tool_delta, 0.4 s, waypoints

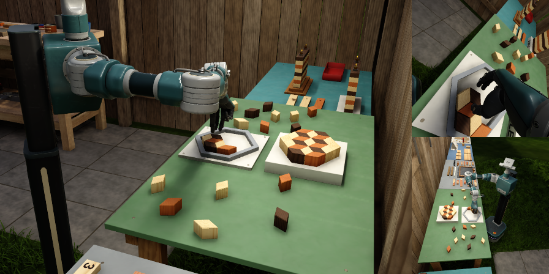R 42 572 1342, -9 97 -23, 34 24 91, 44, tips 15 17 125, 24 76 126, 6 76 126, -10 40 66, -21 39 60. Base. Camera 650, 1 41 91, 100 -1 0

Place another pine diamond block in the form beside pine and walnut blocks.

R480644459475497473504t500498500i500502500m500502500r500500500l500500500 B500500500
